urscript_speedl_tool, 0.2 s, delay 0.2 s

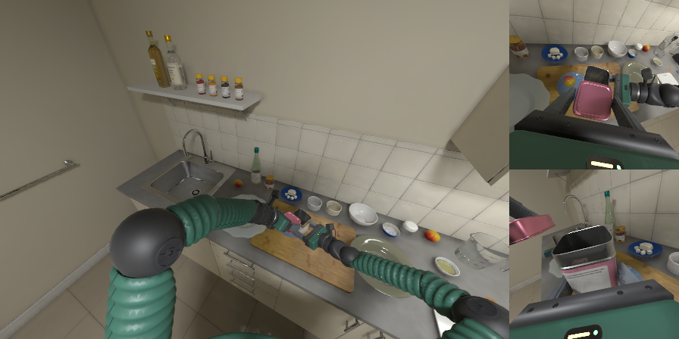R 202 727 490, -58 31 75, 79 0 61, 74. L 144 613 430, 58 72 38, 61 -8 -79, 81. Base. Head 8 38. Camera 887, 0 62 79, 100 0 0

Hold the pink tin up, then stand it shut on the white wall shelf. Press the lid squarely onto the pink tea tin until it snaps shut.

speedl(in_tool([0.000, 0.000, 0.000, 0.00, 0.00, 0.00]), a=5) # right
rq_move(108) # right
speedl(in_tool([0.076, -0.002, 0.087, -0.05, 0.02, 0.01]), a=5) # left
rq_move(90) # left
set_base([0.000, 0.000, 0.00])
set_head([0.00, 0.00])
